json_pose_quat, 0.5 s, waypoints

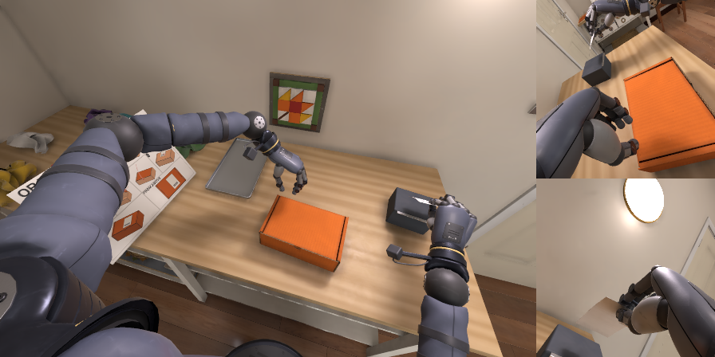R 606 -258 186, 88 -7 -47, 47 -4 88, 0, tips 15 42 124, 21 52 126, 4 54 125, -12 47 121, -27 50 110. L 551 129 146, -13 -8 -99, -15 99 -5, 24, tips 15 -27 124, 21 -66 125, 4 -66 125, -13 -67 122, -27 -70 110. Base. Camera 124 29 659, 63 25 -73, 37 -93 0
{"right": {"position": [0.606, -0.258, 0.186], "rotation": [0.379, 0.631, 0.581, 0.347], "gripper": 0.000, "thumb": [0.015, 0.042, 0.124], "index": [0.021, 0.052, 0.126], "middle": [0.004, 0.054, 0.125], "ring": [-0.012, 0.047, 0.121], "little": [-0.027, 0.050, 0.110]}, "left": {"position": [0.551, 0.129, 0.146], "rotation": [0.069, 0.073, -0.994, 0.033], "gripper": 0.024, "thumb": [0.015, -0.027, 0.124], "index": [0.021, -0.066, 0.125], "middle": [0.004, -0.066, 0.125], "ring": [-0.013, -0.067, 0.122], "little": [-0.027, -0.070, 0.110]}, "base": [0.000, 0.000, 0.000]}

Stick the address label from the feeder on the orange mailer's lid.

{"right": {"position": [0.607, -0.257, 0.187], "rotation": [0.380, 0.630, 0.581, 0.348], "thumb": [0.017, 0.053, 0.120], "index": [0.020, 0.043, 0.123], "middle": [0.005, 0.050, 0.123]}, "left": {"thumb": [0.015, -0.027, 0.125], "middle": [0.004, -0.066, 0.126], "little": [-0.028, -0.069, 0.110]}}
